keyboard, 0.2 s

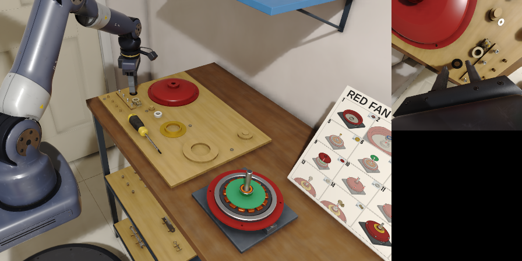R -210 669 1108, -1 100 0, -2 0 -100, 43. Base. Camera 715, 2 62 79, 100 -3 0

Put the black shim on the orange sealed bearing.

> f3
